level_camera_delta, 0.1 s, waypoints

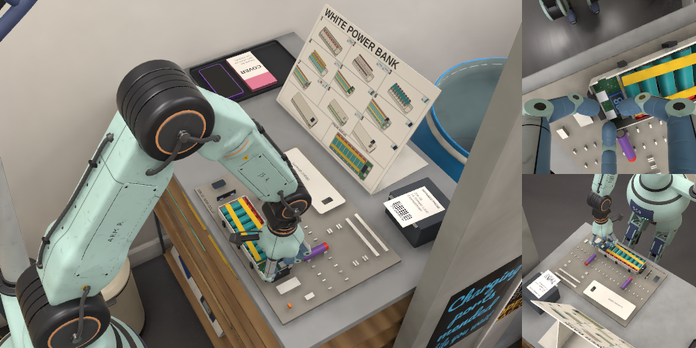R 34 1023 659, -4 100 6, 37 -4 93, 26, tips 0 -21 132, 19 10 132, -18 10 132. Base. Camera 1062, 0 74 67, 100 0 0

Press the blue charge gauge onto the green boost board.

R501502496500513500499t500500500i499500500m501499499 B500500500
